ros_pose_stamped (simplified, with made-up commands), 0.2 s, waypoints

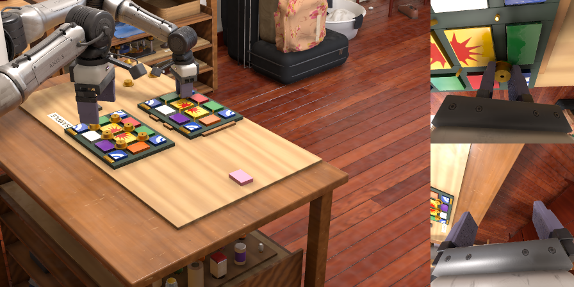R 460 -203 358, 0 0 -100, 0 -100 0, 94. L 461 542 48, 0 0 -100, -58 82 0, 24. Base. Camera 941 -1415 991, -17 85 -49, 98 19 -1
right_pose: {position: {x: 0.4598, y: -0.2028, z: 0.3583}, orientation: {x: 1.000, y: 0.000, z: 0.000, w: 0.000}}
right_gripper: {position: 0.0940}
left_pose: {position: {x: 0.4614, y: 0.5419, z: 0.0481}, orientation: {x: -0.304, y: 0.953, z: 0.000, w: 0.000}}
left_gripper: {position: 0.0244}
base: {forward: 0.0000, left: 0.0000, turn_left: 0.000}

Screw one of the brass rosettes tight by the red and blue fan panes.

right_pose: {position: {x: 0.4602, y: -0.2026, z: 0.3586}, orientation: {x: 1.000, y: 0.000, z: 0.000, w: 0.000}}
left_pose: {position: {x: 0.4614, y: 0.5419, z: 0.0486}, orientation: {x: -0.145, y: 0.989, z: 0.000, w: 0.000}}
left_gripper: {position: 0.0394}
base: {forward: 0.0001, left: -0.0001, turn_left: 0.000}
